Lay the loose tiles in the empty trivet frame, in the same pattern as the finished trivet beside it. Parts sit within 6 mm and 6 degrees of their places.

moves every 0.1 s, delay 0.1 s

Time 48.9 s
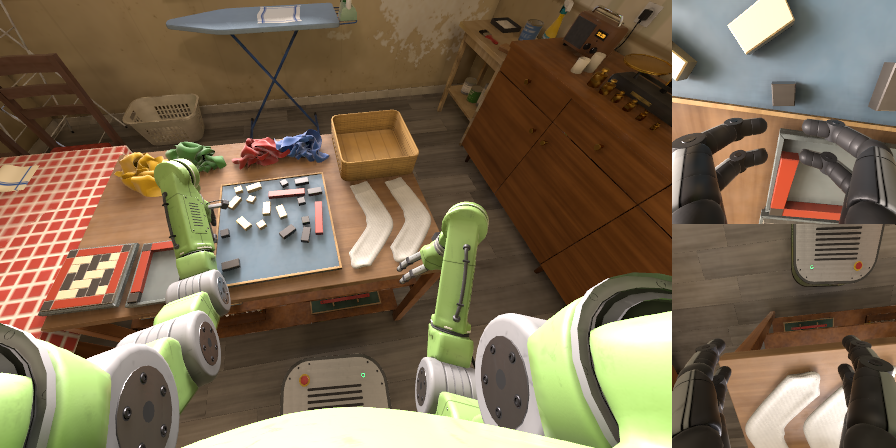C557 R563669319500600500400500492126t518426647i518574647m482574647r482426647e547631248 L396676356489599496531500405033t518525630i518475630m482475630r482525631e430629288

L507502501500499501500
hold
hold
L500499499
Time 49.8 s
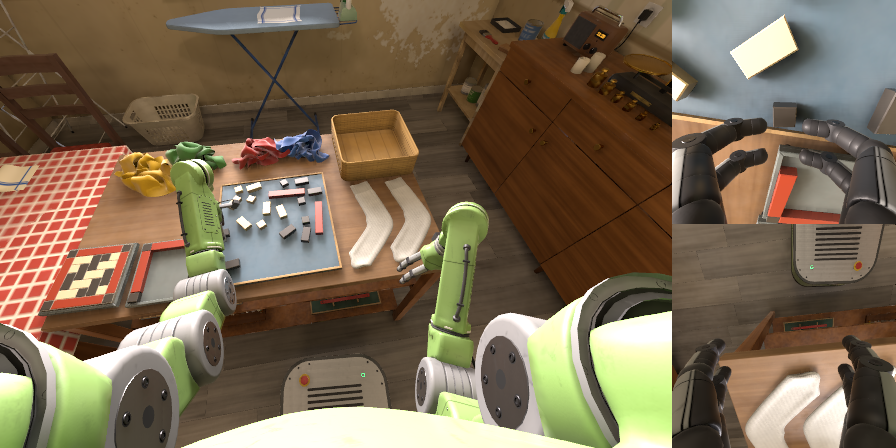C557 R563669319500600500400500492126t518426647i518574647m482574647r482426647e547631248 L400679358487599495533500406033t518525630i518475630m482475630r482525631e432629288

L500507499i500502500m500502500r500498500
L500504498t500496500i500505500m500505500r500495500
L500502498r500495500
Lt500497500i500504500m500505500r500495500
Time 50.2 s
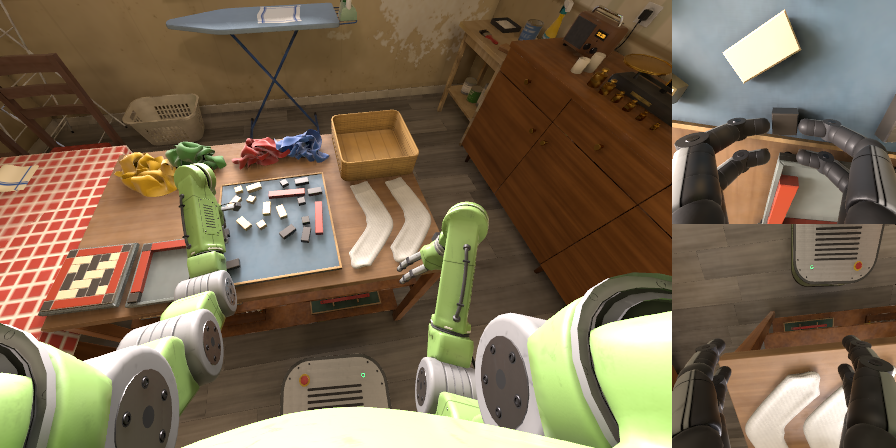C557 R563669319500600500400500492126t518426647i518574647m482574647r482426647e547631248 L400682358487599495533500406025t518521630i518479630m482479630r482521631e432629288

Lt500497500i500505500m500505500r500495500
Lt500502500i500499500m500505500r500495500
Li500499500m500505500r500495500
Lm500505500r500495500
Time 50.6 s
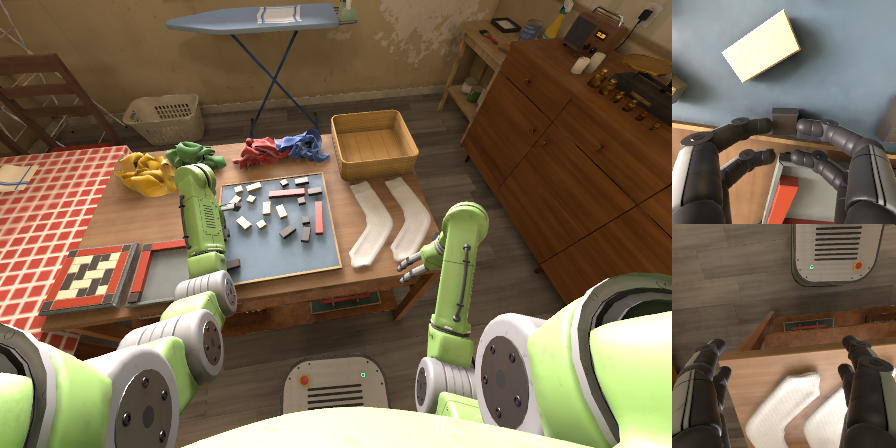C557 R563669319500600500400500492126t518426647i518574647m482574647r482426647e547631248 L400682358487599495533500406023t518520631i518481631m482485630r482515630e432630288

Lm500505500r500495500
Lm500505500r500495500
Lm500505500r500495500
Lm500505500r500495500
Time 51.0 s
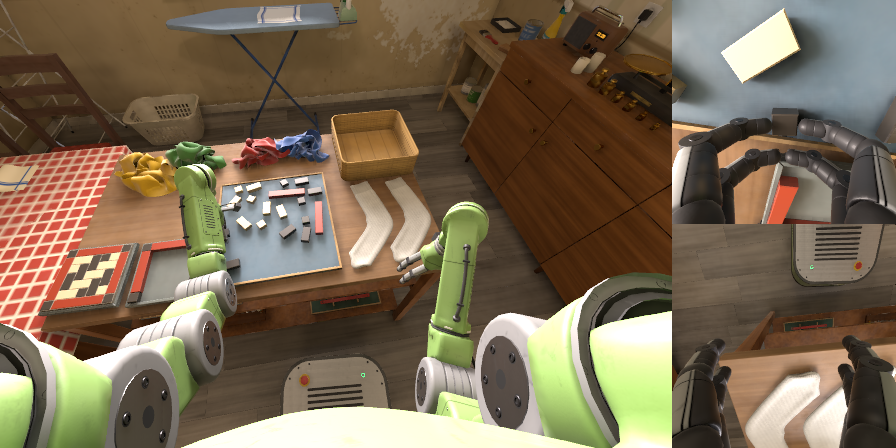C557 R563669319500600500400500492126t518426647i518574647m482574647r482426647e547631248 L400682358487599495533500406025t518522630i518480631m482490630r482509631e433630288

Lm500505500r500496500
Lt500494499i500504498m500503498r500497498
Lt500491498i500508497m500506496r500494496
Lt500491497i500511496m500508494r500491494
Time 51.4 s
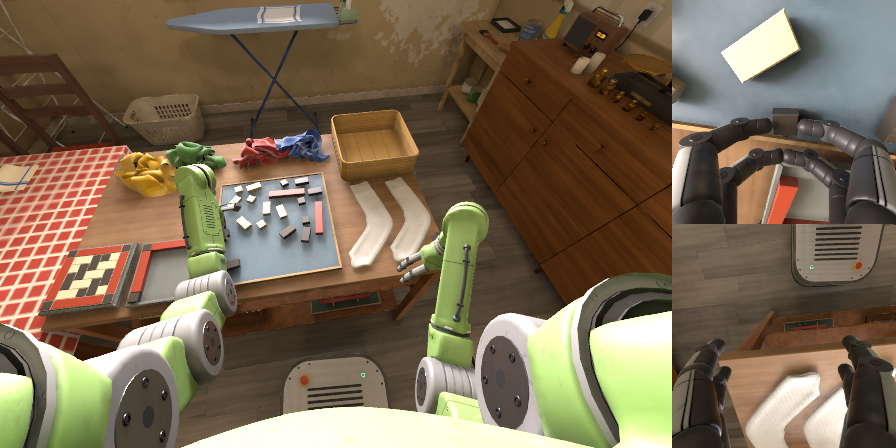C557 R563669319500600500400500492126t518426647i518574647m482574647r482426647e547631248 L400682358487599495533500406022t518519630i518481630m482494631r482506631e432630288

Lt500496499i500506499m500504498r500495498
L500499499t500496498i500507497m500505497r500495497
L500493499t500495498i500508497r500494497
L499486499t500493497i500510496m500508496r500492496
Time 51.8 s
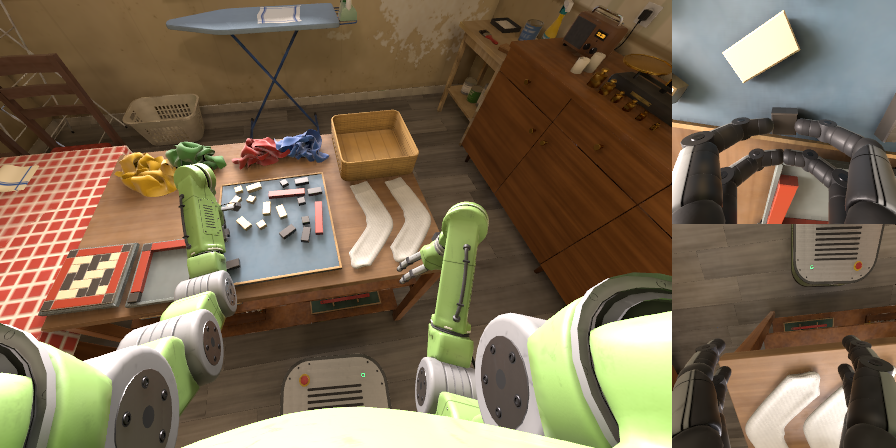C557 R563669319500600500400500492126t518426647i518574647m482574647r482426647e547631248 L400682358487599495533500406020t518518631i518482630m482494630r482506630e432630288

L495479497500502500500t500492497i500511496m500509496r500491496
L488478493500504500500t500492496i500512495m500510495r500490495
L479484488500506500500
L473493484500508500500
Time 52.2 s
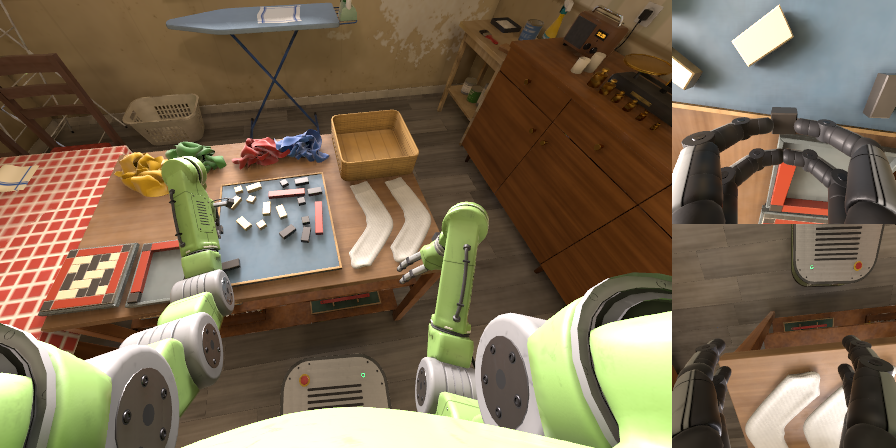C557 R563669319500600500400500492126t518426647i518574647m482574647r482426647e547631248 L396674356487599496529500404019t518517631i518482631m482494630r482505631e431629288

L472498484500508500500
L474501486500507500500
L481501489500505500500
L489500493500504501500
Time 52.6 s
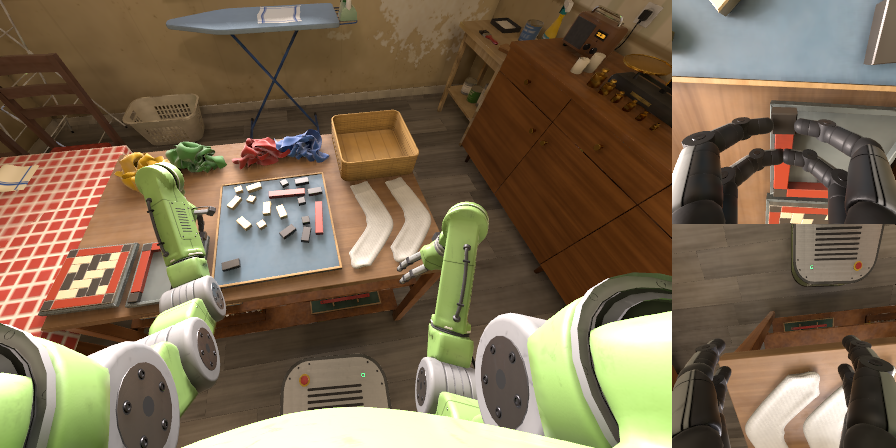C557 R563669319500600500400500492126t518426647i518574647m482574647r482426647e547631248 L385673350487599498518500402019t518517631i518482631m482494630r482505631e427630284

L496499497
L499499498
hold
hold
hold
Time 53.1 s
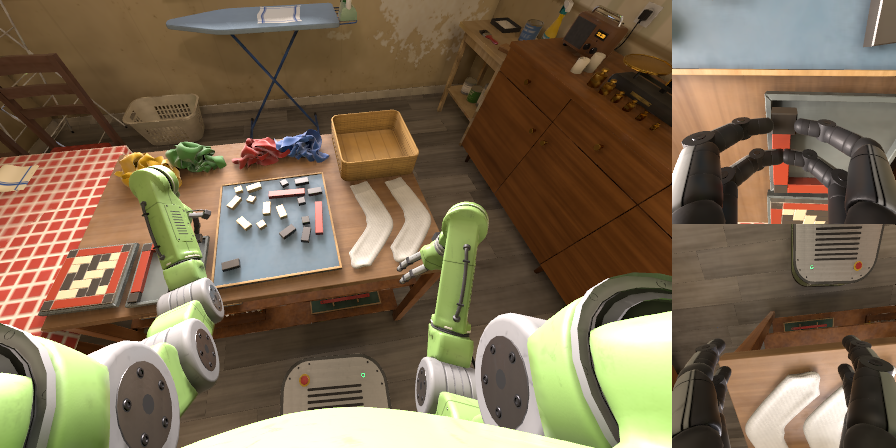C557 R563669319500600500400500492126t518426647i518574647m482574647r482426647e547631248 L383673349486599498516500401019t518517631i518482631m482494630r482505631e426630283

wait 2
L501501499
L501503499
L500506499
L500509499
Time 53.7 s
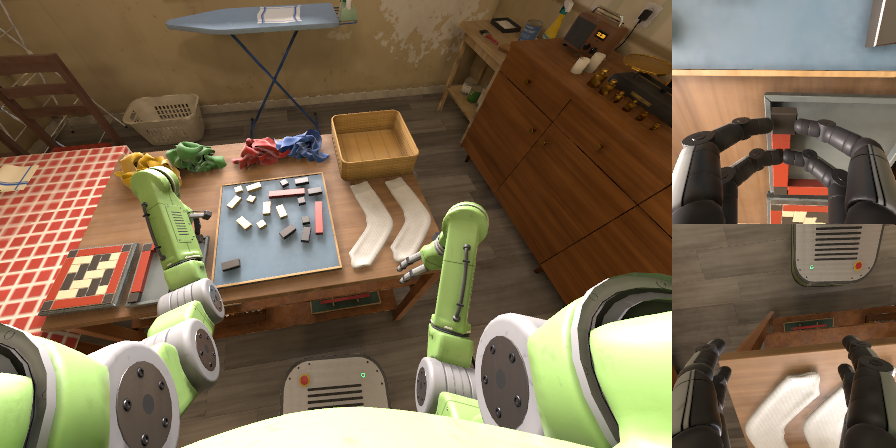C557 R563669319500600500400500492126t518426647i518574647m482574647r482426647e547631248 L383675349486599498516500401019t518517631i518482631m482494630r482505631e426630283

L501509499
L501508500
L500505502
L501501503t500494497i500509496m500507496r500492496
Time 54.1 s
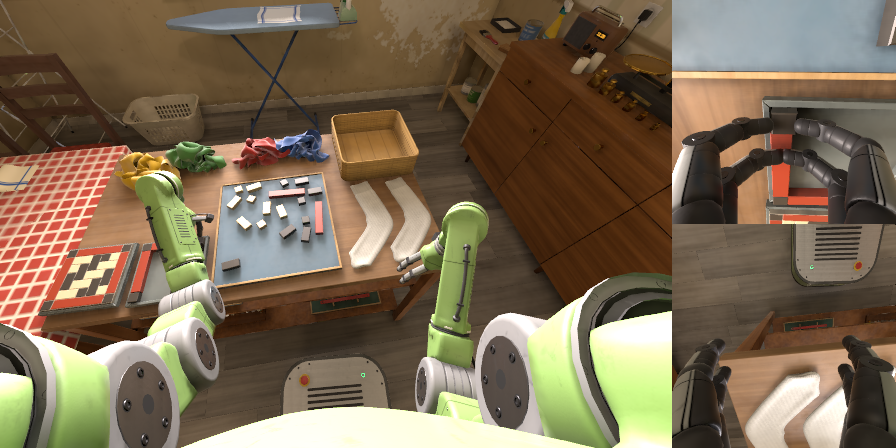C557 R563669319500600500400500492126t518426647i518574647m482574647r482426647e547631248 L383679349486599498516500401019t518517631i518482631m482494630r482505631e427631282

L501499502t500498499i500503499m500503499r500497499
L501500500t500501500i500499500m500499500r500501500
Li500498500
Lt500502499i500497500m500498499r500502499
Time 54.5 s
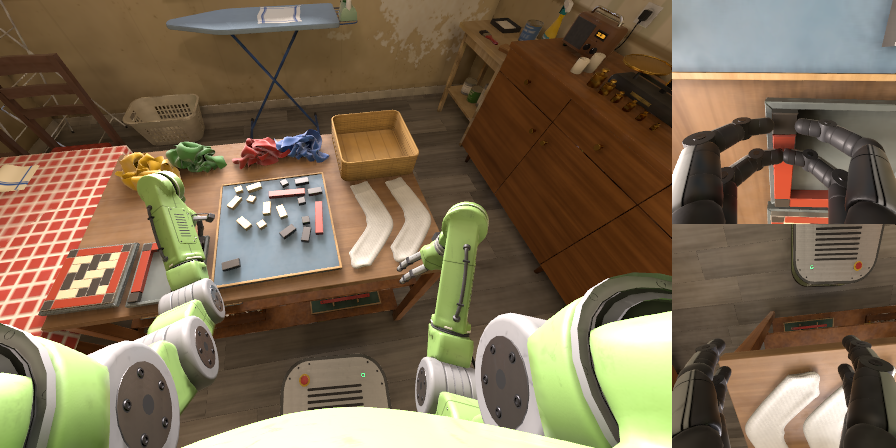C557 R563669319500600500400500492126t518426647i518574647m482574647r482426647e547631248 L383679350486599498516500401020t518518632i518482631m482493631r482506631e426631283

Lt500503499i500496500m500498499r500502499
Lt500505500i500494500m500493500r500507500
Lt500506500i500492499m500485500r500515500
Lt500503500i500495499r500514500
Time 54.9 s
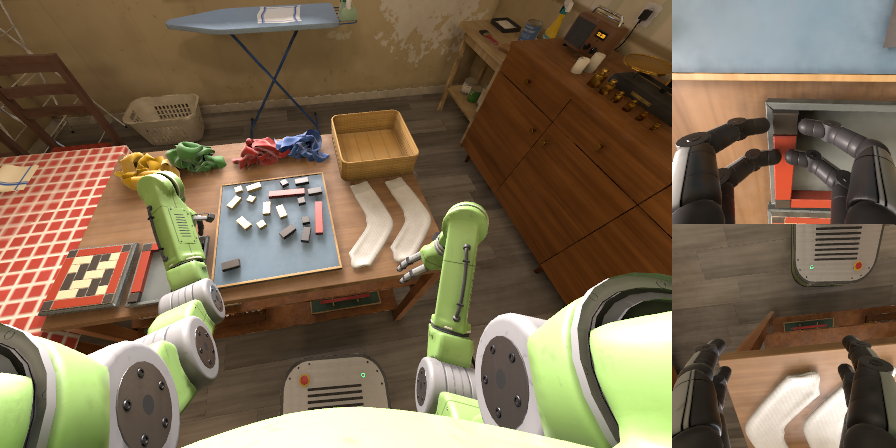C557 R563669319500600500400500492126t518426647i518574647m482574647r482426647e547631248 L383679350486599498516500401030t518522631i518477631m482488630r482511631e426631283

Lt500500499i500499500m500491500
Lt500498500i500503500
L500498499t500499500i500503500m500498500r500502500
L500494499t500501500i500501500m500498500r500503500
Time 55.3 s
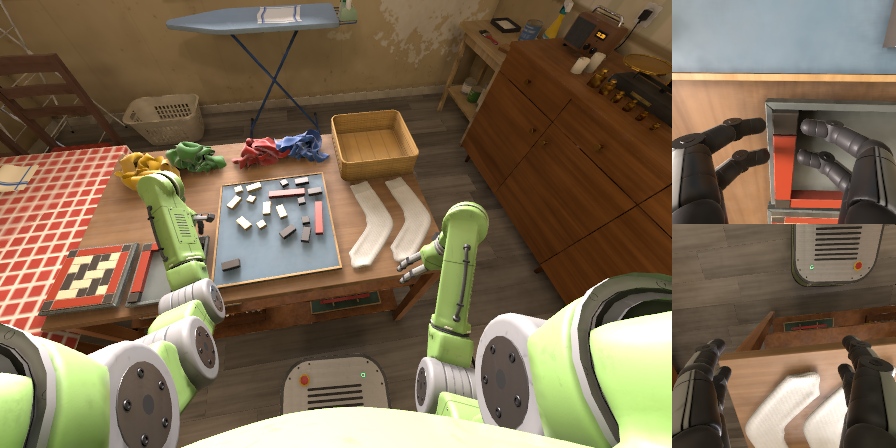C557 R563669319500600500400500492126t518426647i518574647m482574647r482426647e547631248 L383679350486599498516500401032t518523631i518475631m482477631r482523631e426631283

L501489500m500498500r500502500
L504488502500504499500
L509490504500509498500
L515494506500513498500
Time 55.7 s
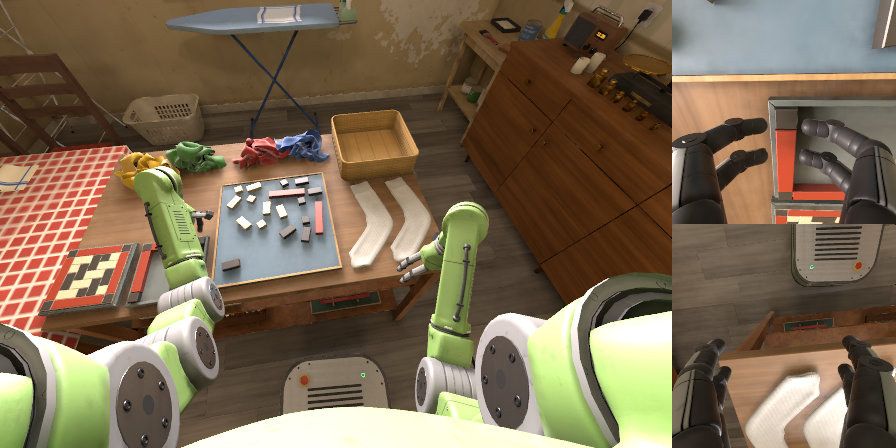C557 R563669319500600500400500492126t518426647i518574647m482574647r482426647e547631248 L384675350487599499512500401033t518525630i518476631m482475631r482525631e426630284

L520497509500515498500
L524499512500516497500
L526499514499517497500
L527499514499517497500
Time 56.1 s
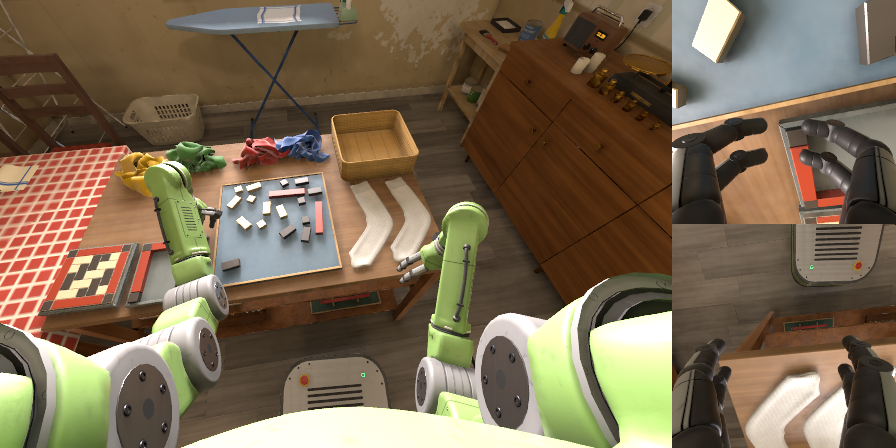C557 R563669319500600500400500492126t518426647i518574647m482574647r482426647e547631248 L393675355490600501489500401033t518525630i518476631m482475631r482525631e428629285

L528499514500517497500
L527500513500517497500
L527499514499517497500
L527500514499517497500
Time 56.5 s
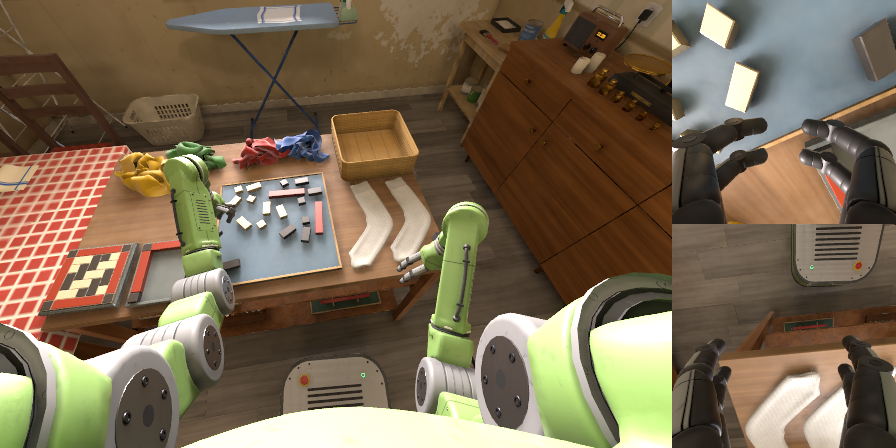C557 R563669319500600500400500492126t518426647i518574647m482574647r482426647e547631248 L405675361495600502464500407033t518525630i518476631m482475631r482525631e432628288

L526501513499517497500
L523504511499516498500e506498510
Re500497500 L519506509499515498500e505499509
R500500499 L513507506499512498500
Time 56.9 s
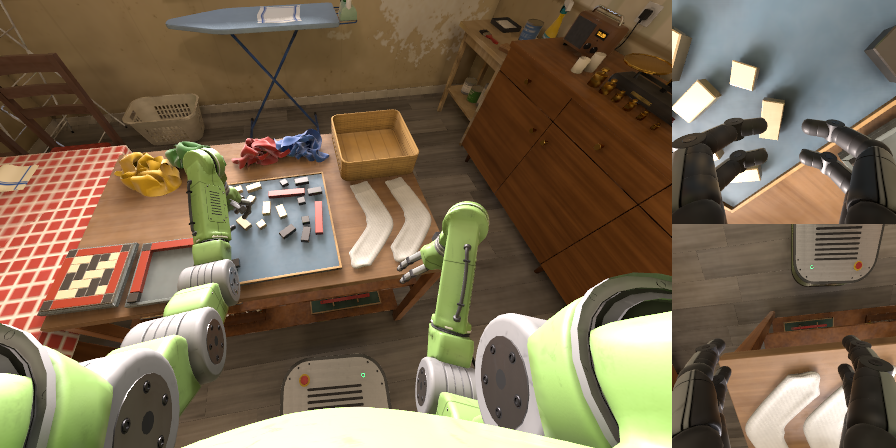C557 R563668319500600500400500492126t518426647i518574647m482574647r482426647e547630248 L415675367498600500442499418033t518525630i518476631m482475631r482525631e435625293

L508505504500508498500
L503502501500504499500
hold
hold
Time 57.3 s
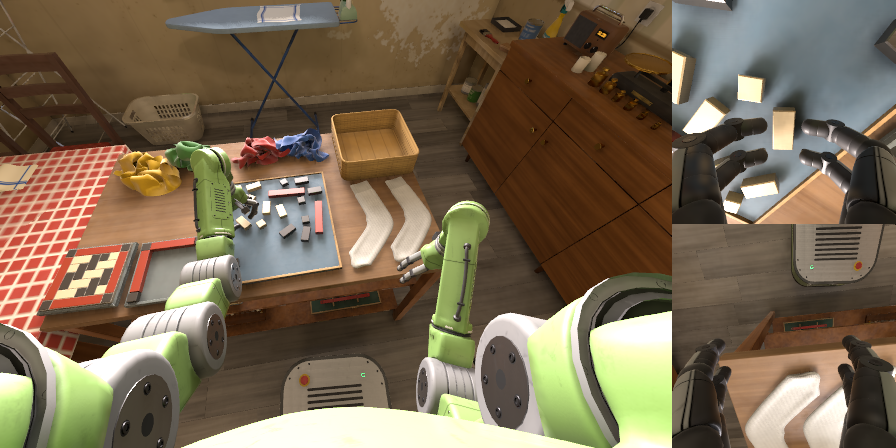C557 R563668319500600500400500492126t518426647i518574647m482574647r482426647e547629247 L418677369500600499434500425033t518525630i518476631m482475631r482525631e435624295

hold
hold
hold
L500500499
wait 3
L500504499501501500500
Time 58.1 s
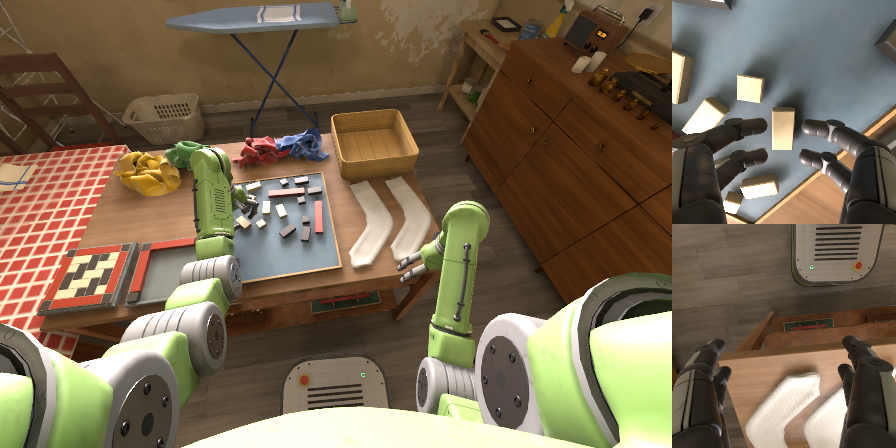C557 R563668319500600500400500492126t518426647i518574647m482574647r482426647e547629247 L418677369500600499434500425033t518525630i518476631m482475631r482525631e435624295

L501509499t500498500i500501500m500502500r500498500
L501510499t500497500i500504499m500503499r500496499
L501507500i500502500m500502500r500498500
L500504499t500496500i500505500m500505500r500495500
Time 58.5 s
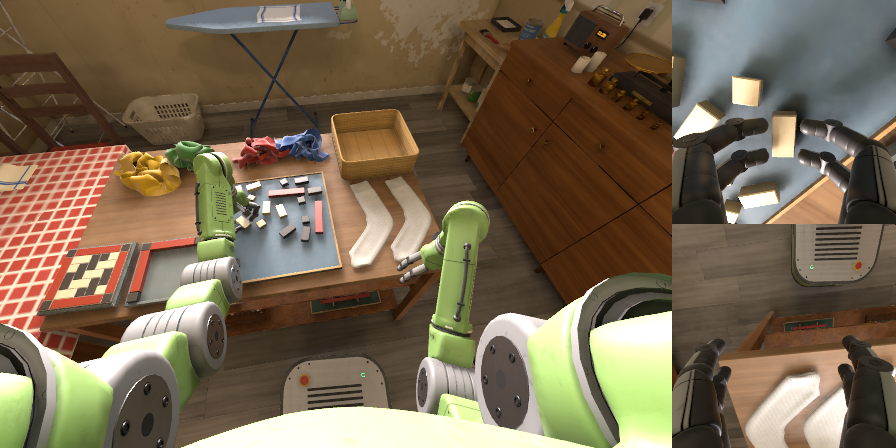C557 R563668319500600500400500492126t518426647i518574647m482574647r482426647e547629247 L418681369500600500434500425029t518522630i518477630m482477630r482523630e436625294

L500502499i500505500r500495500
Lt500497500i500505500m500505500r500495500
Lt500497500i500501500m500505500r500499500
Lt500501499i500502499m500502499r500498499
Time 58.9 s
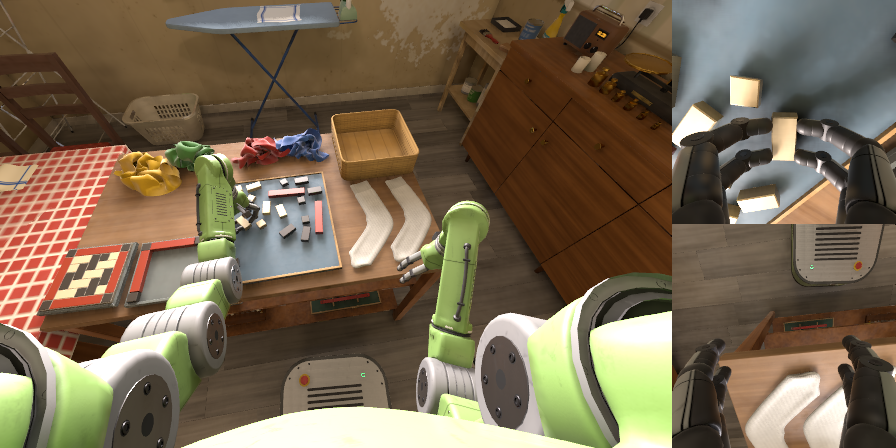C557 R563668319500600500400500492126t518426647i518574647m482574647r482426647e547629247 L418682369500600500434500425022t518519631i518481631m482481631r482519631e436625294

Lt500499498i500506497m500505497r500494497
L500499499
L500492499i500505498m500504498
L499485498i500503499r500495498
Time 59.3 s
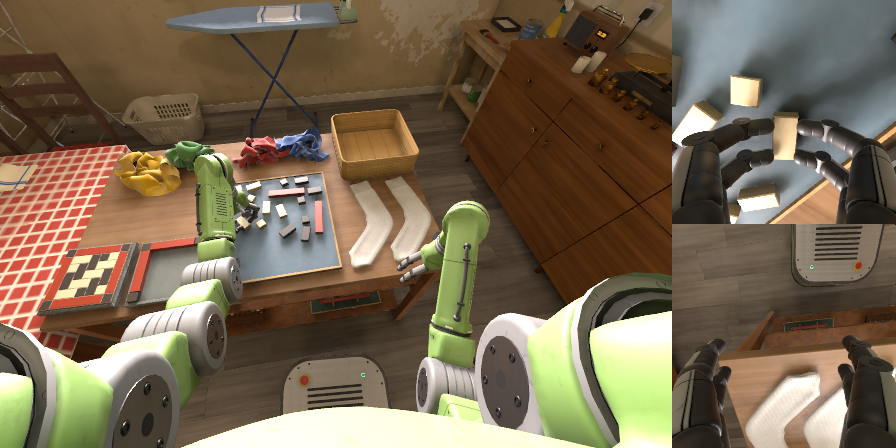C557 R563668319500600500400500492126t518426647i518574647m482574647r482426647e547629247 L418682369500600500434500425021t518520630i518483630m482482630r482519630e436625294

L493479495500496500500t500498499i500504498m500504498r500494497
L486479491500491500500i500505498m500505498r500493497
L476484487500487500500t500497499i500506498m500506498
L468493482500484500500i500507497m500507497r500492496
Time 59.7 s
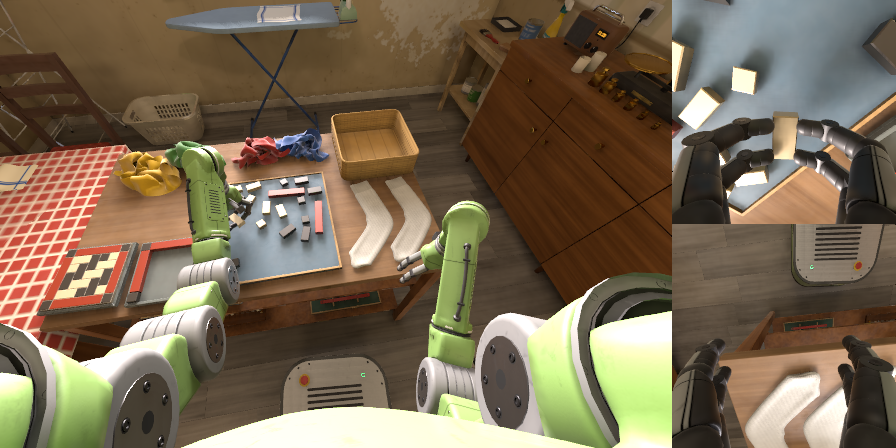C557 R563668319500600500400500492126t518426647i518574647m482574647r482426647e547629247 L414674367500600501440501420021t518519630i518483630m482482630r482518630e434625293

L460497479500483500500t500496499m500508497r500491496
L456499476499483500500t500496498
L455499476499483500500
L455499476500483500500
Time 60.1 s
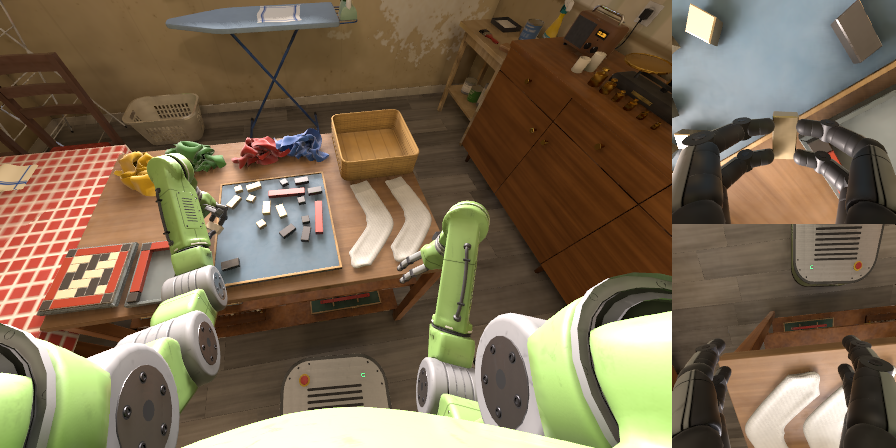C557 R563668319500600500400500492126t518426647i518574647m482574647r482426647e547629247 L397673358500600500462500407020t518519630i518483630m482482630r482519630e428626289

L455499476500483501500i500508496m500508496
L455499475500483501500
L455499475500483501500
L457499476500483500500
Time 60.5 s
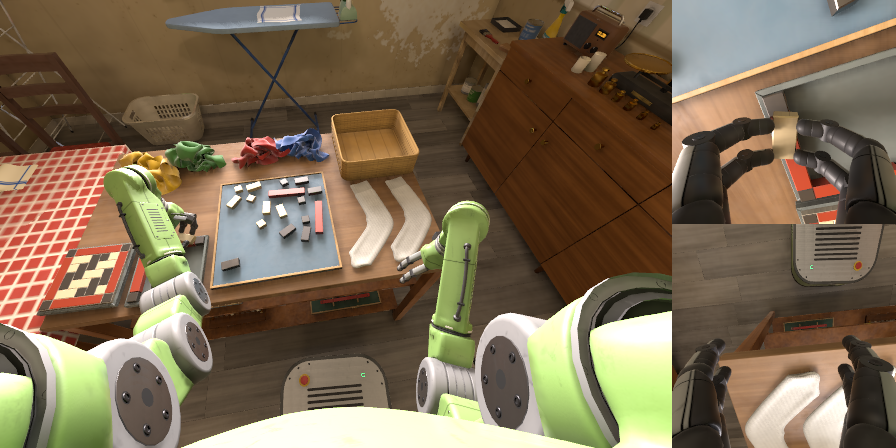C557 R563668319500600500400500492126t518426647i518574647m482574647r482426647e547629247 L375673346500600501490501400020t518519630i518483630m482482630r482519630e418626284

L462500479500484500500
L469501483499485501500
L479500488500488501500
L488500492500492501500
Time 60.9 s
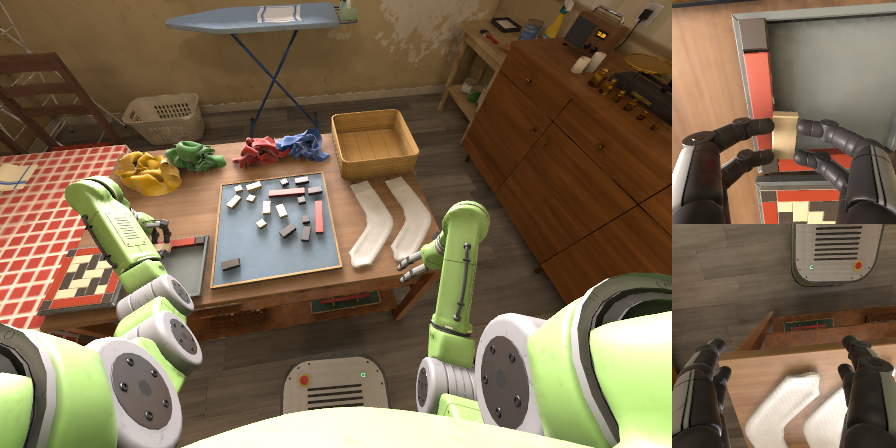C557 R563668319500600500400500492126t518426647i518574647m482574647r482426647e547629248 L362674339500600500510500401020t518519630i518483630m482482630r482519630e412625282

L495499496500496501500
hold
hold
hold
hold
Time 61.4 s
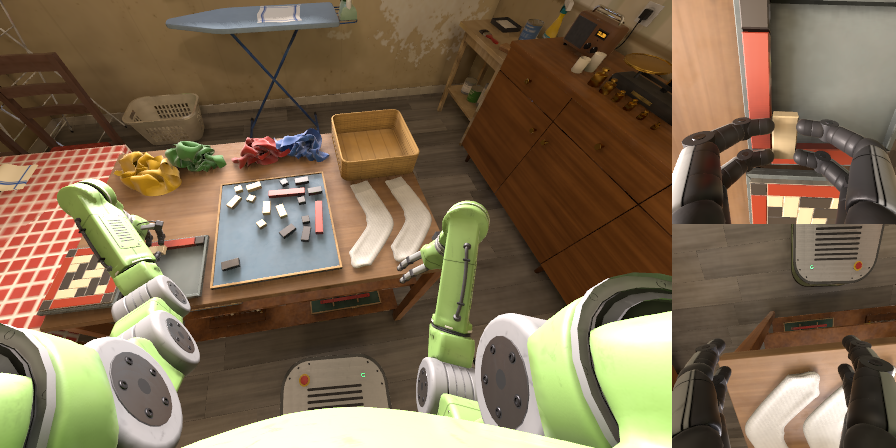C557 R563668319500600500400500492126t518426647i518574647m482574647r482426647e547629248 L359674338500600500516500401020t518519630i518483630m482482630r482519630e411624282

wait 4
L502498500
hold
hold
hold
L500500499500499500500
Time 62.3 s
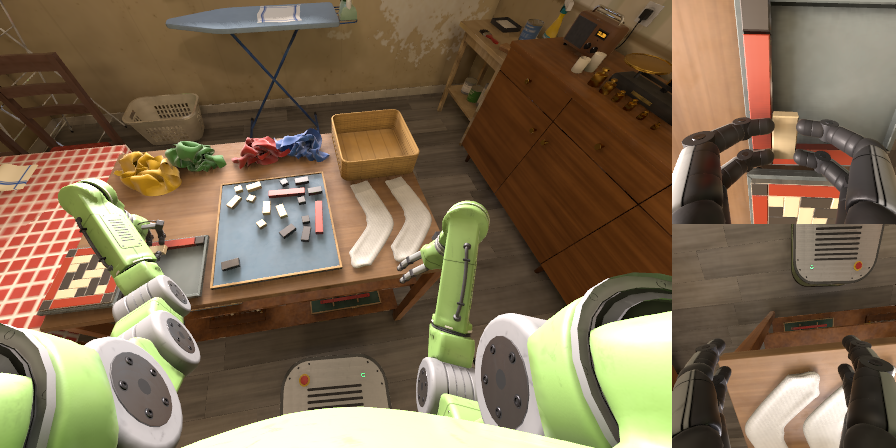C557 R563668319500600500400500492126t518426647i518574647m482574647r482426647e547629247 L360674338500600500515500401020t518519630i518483630m482482630r482519630e411624282

L500503499500497500500
L500505499
L501506499
L501506499
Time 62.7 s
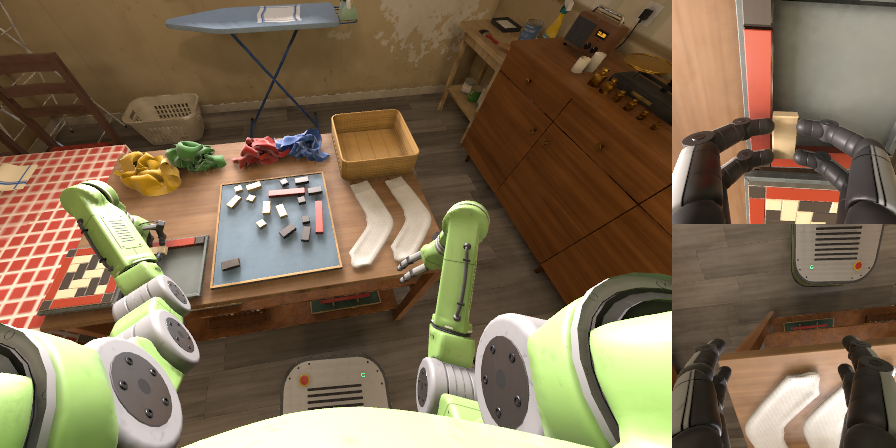C557 R563668319500600500400500492126t518426647i518574647m482574647r482426647e547629248 L359675338500600500518500402020t518519630i518483630m482482630r482519630e411624282

L501506500
L499503500
L497500500t500497499i500506497m500506497r500493496
L498499500t500499500i500502499m500502499r500497499
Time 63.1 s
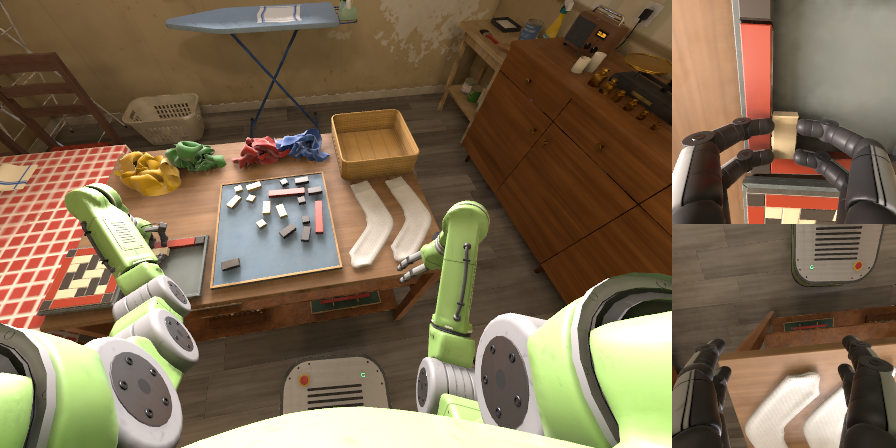C557 R563668319500600500400500492126t518426647i518574647m482574647r482426647e547629247 L359678339500600500518500402020t518519630i518483630m482482630r482519630e411625282

L500500499t500501500i500499500m500499500r500501500
Lt500502500
L501499499t500503500i500497500m500497500r500503500
Lt500503500i500495500m500496500r500504500
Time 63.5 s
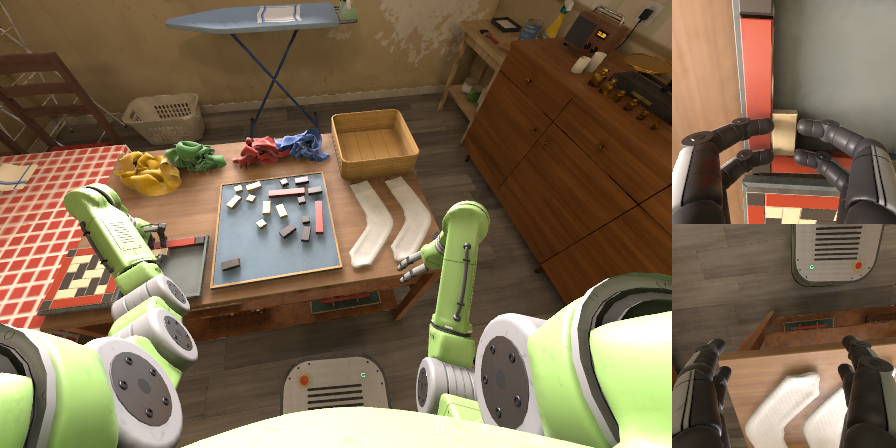C557 R563668319500600500400500492126t518426647i518574647m482574647r482426647e547629248 L358678339500600500518500402022t518521630i518482630m482482630r482519630e410624282

Lm500496500
hold
hold
L501494499t500502500i500498500m500498500r500502500
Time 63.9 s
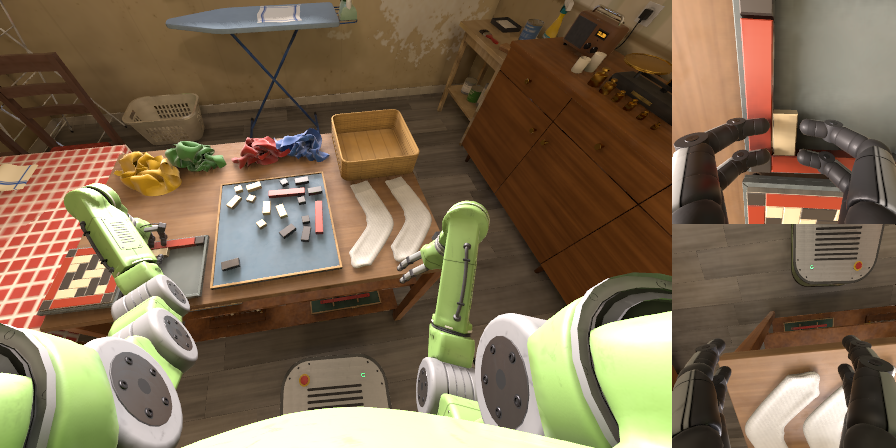C557 R563668319500600500400500492126t518426647i518574647m482574647r482426647e547629248 L358678339500600500518500402029t518523630i518478630m482478630r482523630e410624282

L502488500500501500500i500497500m500498500r500502500
L508487502500504501500i500498500r500502500
L516490506500509501500t500501501
L526495510500513501500m500499500
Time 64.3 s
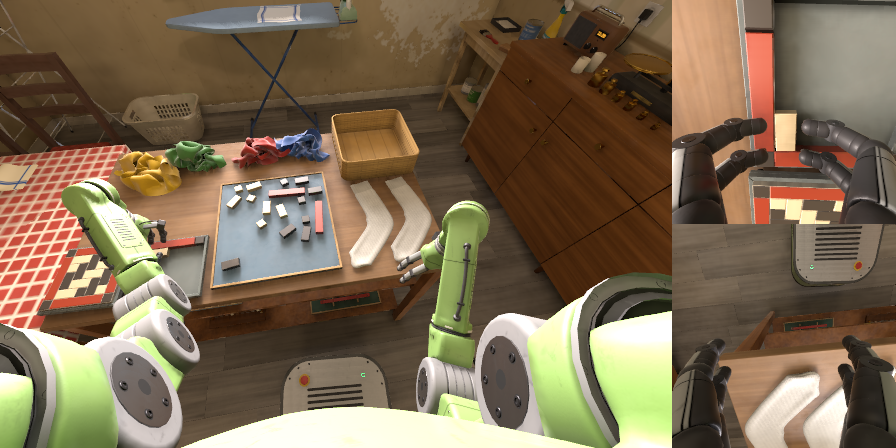C557 R563668319500600500400500492126t518426647i518574647m482574647r482426647e547629248 L361674340499600500514500401033t518525630i518475630m482476630r482525630e411624282

L535497515500516502500
L543499518500518502500
L547499520500518502500
L549499520500517502500
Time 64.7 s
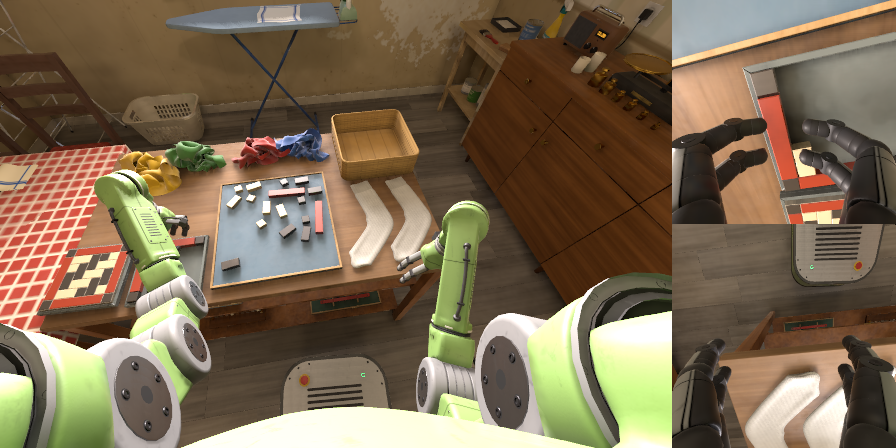C557 R563668319500600500400500492126t518426647i518574647m482574647r482426647e547629248 L376673347496600501489500401034t518525631i518475630m482475630r482525631e419627283

L549499520500517502500
L549499520501517502500
L549500520501518502500
L548500520501518502500
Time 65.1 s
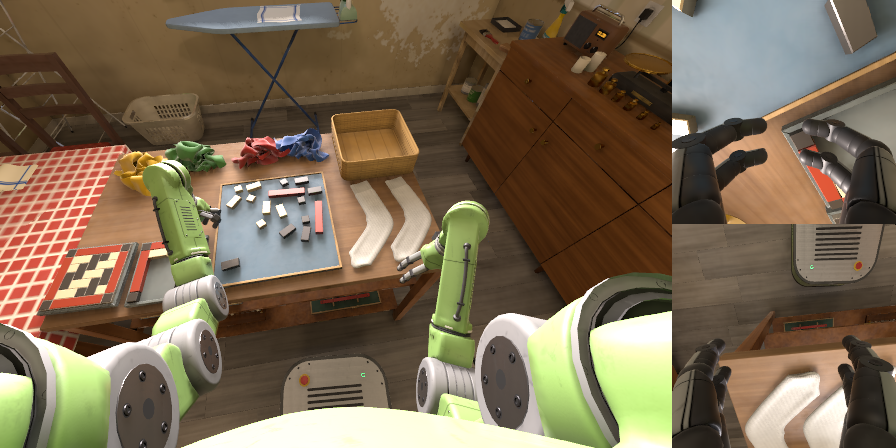C557 R563668319500600500400500492126t518426647i518574647m482574647r482426647e547629247 L397673356493600503465500406034t518525631i518475630m482475630r482525631e429629285

L548499521502517501500
L548499521502517501500
L547501520502517501500
L541504516501517501500
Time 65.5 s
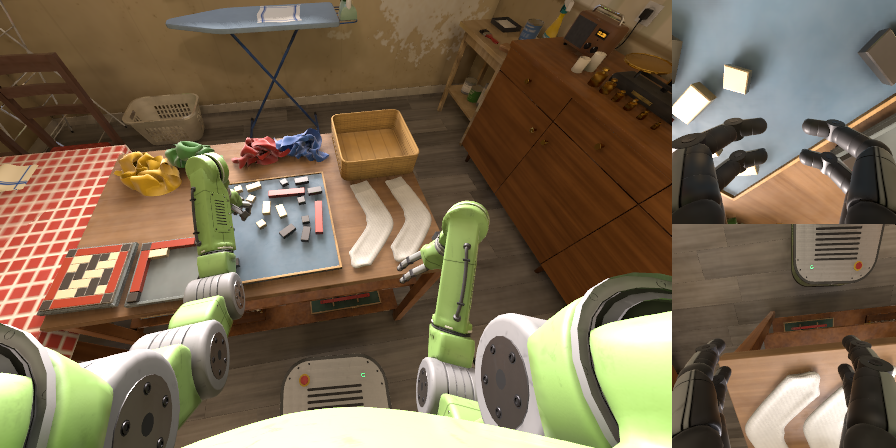C557 R563668319500600500400500492126t518426647i518574647m482574647r482426647e547629247 L417674365491599506441500419034t518525631i518475630m482475630r482525631e437630287

L534505513502516501500
L523505509502512501500
L513504505501508500500
L506502502501504500500
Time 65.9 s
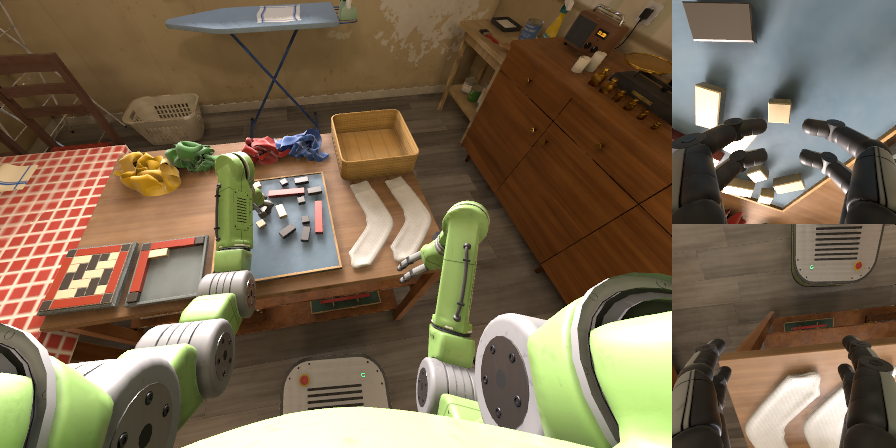C557 R563668319500600500400500492126t518426647i518574647m482574647r482426647e547629247 L430676371491599510426500433034t518525631i518475630m482475630r482525631e443629289

hold
hold
hold
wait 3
L498500499
